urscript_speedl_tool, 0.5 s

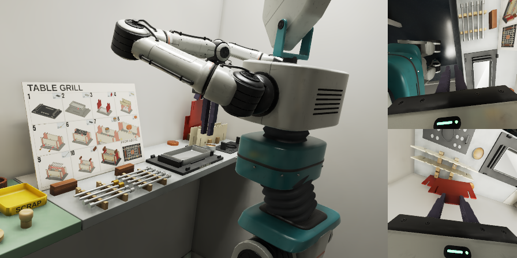R 44 161 1504, -25 96 11, -39 1 -92, 44. L 70 217 989, -1 100 1, -83 -1 56, 13. Base. Camera 397, 2 21 98, 99 -12 0

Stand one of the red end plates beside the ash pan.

speedl(in_tool([-0.003, 0.200, -0.049, -0.19, -0.01, -0.69]), a=5) # right
rq_move(188) # right
speedl(in_tool([0.006, -0.004, -0.006, 0.00, 0.00, 0.00]), a=5) # left
rq_move(228) # left
set_base([0.000, 0.000, 0.000])
